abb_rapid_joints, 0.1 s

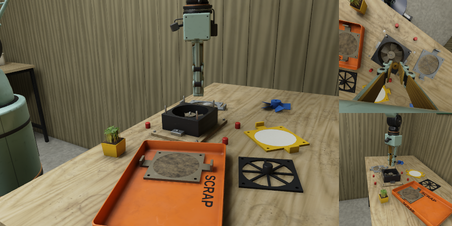R joints 52 33 112 0 35 -167, 463 -546 140, 0 0 -100, 90 43 0, 24. Torso joints 148. Base. Camera -371 -1000 408, 77 53 -35, 55 -83 -5
MoveAbsJ [51.5,33.0,111.9,-0.4,35.4,-167.0], vmax, fine, tool0;
g_MoveTo 23.8;
Set_torso [148.0];
Set_base [0.0,0.0,0.0];

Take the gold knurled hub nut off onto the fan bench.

MoveAbsJ [49.6,35.9,105.5,-0.2,38.6,-165.2], vmax, fine, tool0;
g_MoveTo 0.1;
